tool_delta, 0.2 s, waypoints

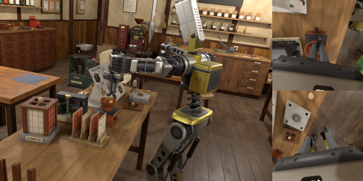R 250 432 1702, 0 100 0, 90 0 44, 52. L -92 474 1305, 0 100 0, 91 0 -42, 13. Base. Camera 663, 4 33 94, 99 -11 0

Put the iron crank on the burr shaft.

R500500500 L500500507500500500487 B500500500
